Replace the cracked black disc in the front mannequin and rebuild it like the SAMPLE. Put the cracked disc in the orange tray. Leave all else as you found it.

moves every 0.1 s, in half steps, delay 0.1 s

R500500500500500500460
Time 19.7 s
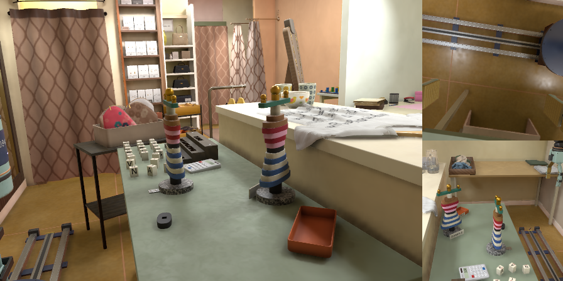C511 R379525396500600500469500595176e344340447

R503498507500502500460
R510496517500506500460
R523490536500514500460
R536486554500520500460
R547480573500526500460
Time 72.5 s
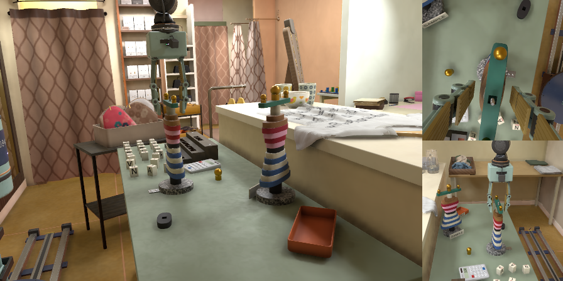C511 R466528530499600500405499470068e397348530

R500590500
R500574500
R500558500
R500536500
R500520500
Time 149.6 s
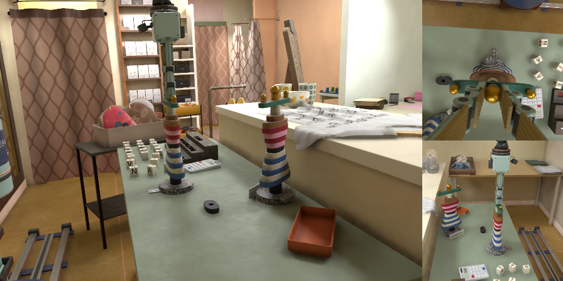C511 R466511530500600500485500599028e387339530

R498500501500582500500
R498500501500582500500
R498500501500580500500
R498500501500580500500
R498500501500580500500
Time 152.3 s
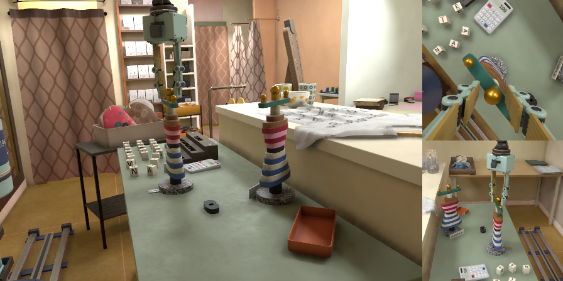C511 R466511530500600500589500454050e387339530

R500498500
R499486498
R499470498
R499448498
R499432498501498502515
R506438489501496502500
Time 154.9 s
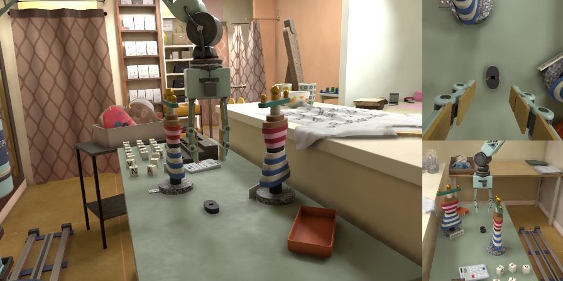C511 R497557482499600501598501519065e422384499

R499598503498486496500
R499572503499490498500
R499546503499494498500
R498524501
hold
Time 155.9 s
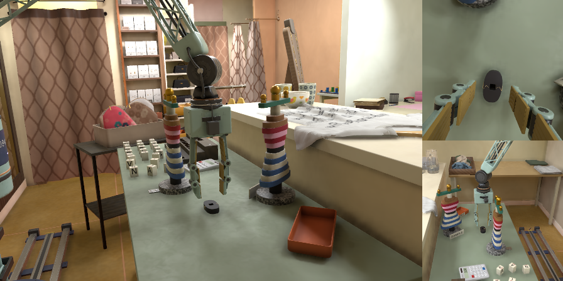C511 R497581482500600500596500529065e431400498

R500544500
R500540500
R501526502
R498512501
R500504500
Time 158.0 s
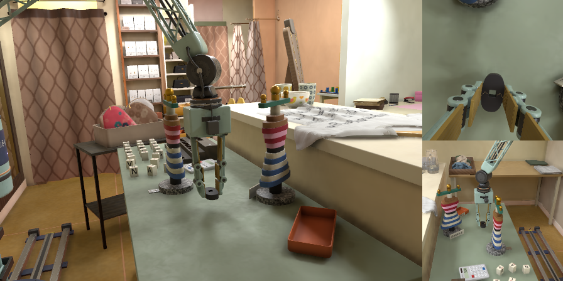C511 R497579482500600500595500530039e430398498

R500496500
hold
R500500500
B500499500
B500492500
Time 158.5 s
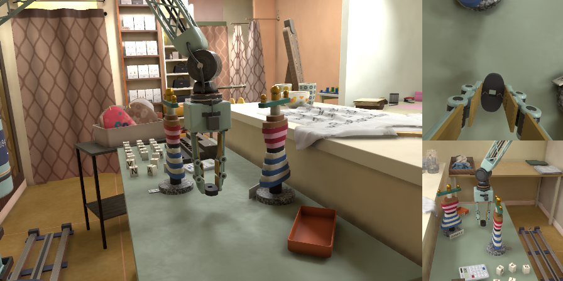C511 R497577482500600500595500530039e430397498

B500478500
B500463500
B499452500
B499448500
R499500498502500499500 B500450500
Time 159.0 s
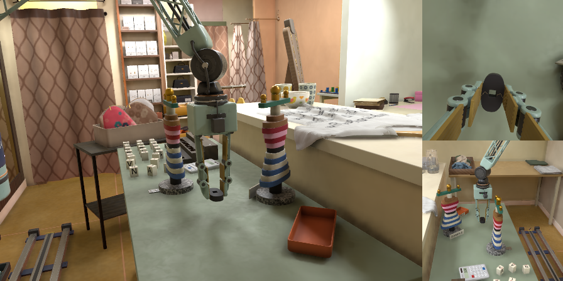C511 R501577469500600499595501530039e434397485

B500457500
B499469500
R501498502 B499485500
R499498503497500499500
hold
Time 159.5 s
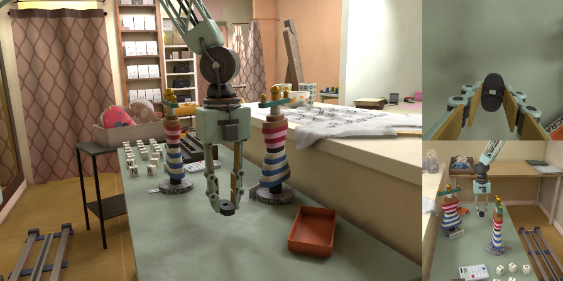C511 R507577450500600501595500530039e439397465

R500500500
hold
hold
R514500496500496500500
R529500491500492500500
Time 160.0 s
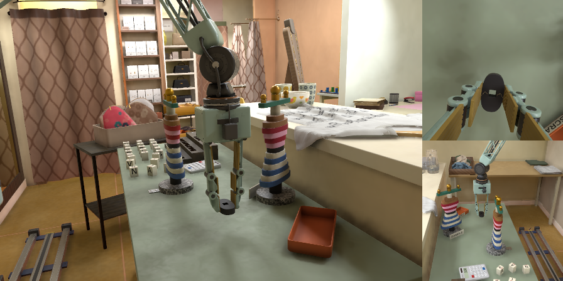C511 R507577451500600500595500530039e439397466

R555500481500486500500
R579500472500478500500
R597500468499474498500
R606504466500472496500
R608502463499470494500
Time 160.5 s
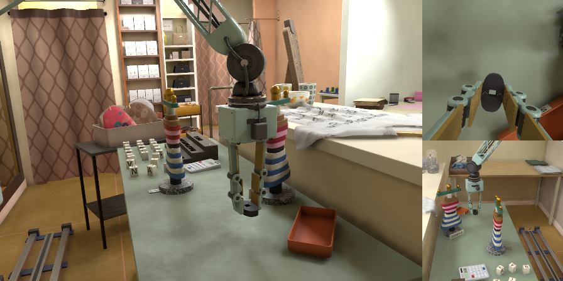C511 R523577445498600500589502545039e444408464

R608502463499470494500
R603502465499472494500
R591502468499476494500
R568502475498484492500
R543504484497490495500
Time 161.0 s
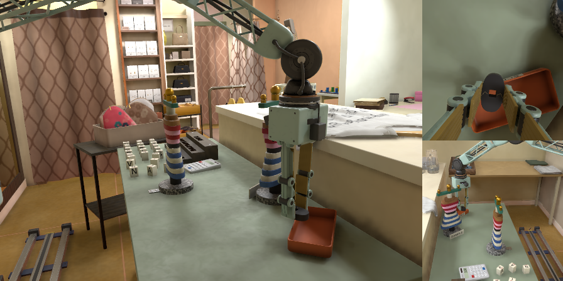C511 R550577436497600501574501567039e451436460

R521502492497494495500
hold
hold
hold
R506512499
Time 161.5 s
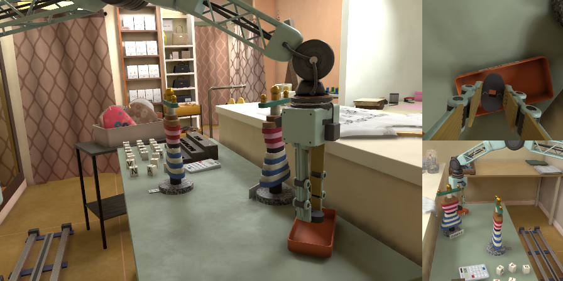C511 R556577434500600500571500571039e452442460

R513526499
R511548499
R507556501
R504548500
R502530499
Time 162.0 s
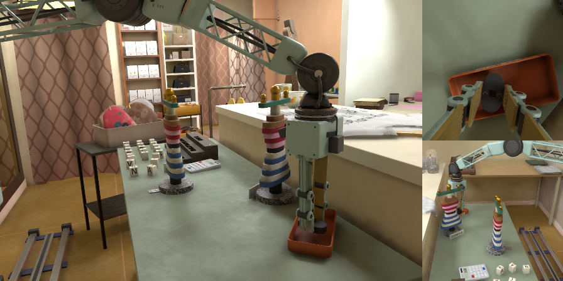C511 R558585434499600500571500570039e454453460

R500514500
R500508500
hold
hold
hold
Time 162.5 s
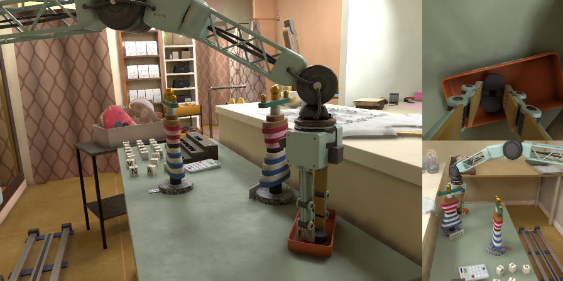C511 R558590434500600500571500570039e454456460

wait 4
R500502500500500500513
hold
hold
hold
R500494500
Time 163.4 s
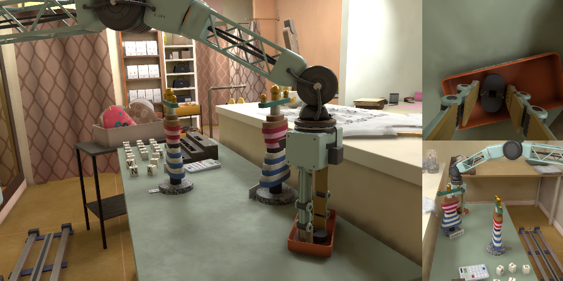C511 R558590434500600500571500570052e454456460

R500484500
R500466500
R500448500
R500428500
R498414501
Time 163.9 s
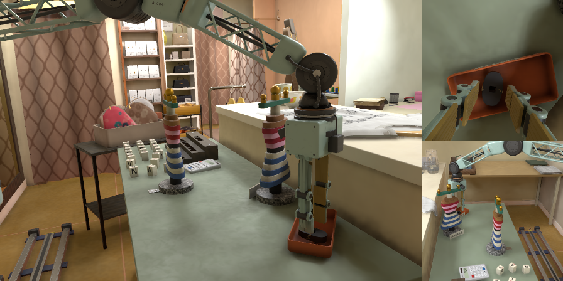C511 R558582434501600500571500570052e453450460

R500410500
R500420500
R500440500
R500462500
R500482500
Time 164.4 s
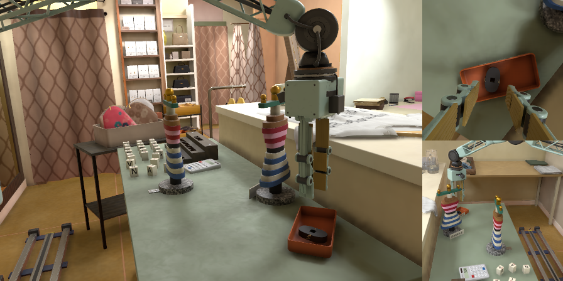C511 R558562434501600500571500570052e451434460

hold
R500498500
hold
hold
hold
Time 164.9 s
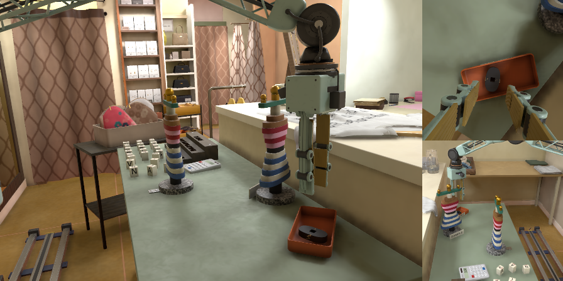C511 R558560434500600500571500570052e451433460

hold
hold
hold
hold
hold
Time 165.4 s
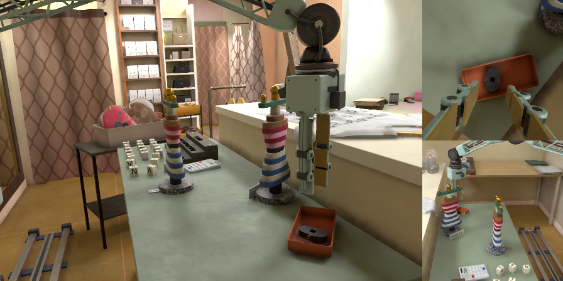C511 R558560434500600500571500570052e451433460

hold
hold
hold
hold
hold
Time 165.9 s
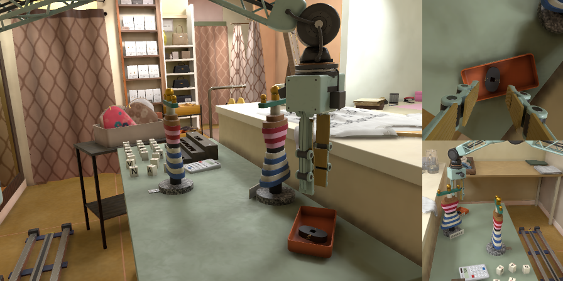C511 R558560434500600500571500570052e451433460

done
